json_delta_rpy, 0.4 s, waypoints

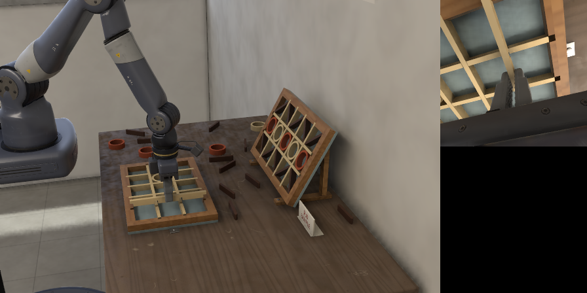R 412 -202 52, -1 0 -100, 0 -100 0, 7. Base. Camera 283 -1470 755, 19 89 -41, 98 -22 -2

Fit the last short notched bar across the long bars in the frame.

{"arm": {"position": {"x": 0.0, "y": 1.4, "z": -2.2}, "rotation": {"roll": 0.0, "pitch": -0.1, "yaw": 0.0}, "grip": 0.00}, "base": {"forward": 0.0, "left": -0.1, "turn_left": 0.0}}
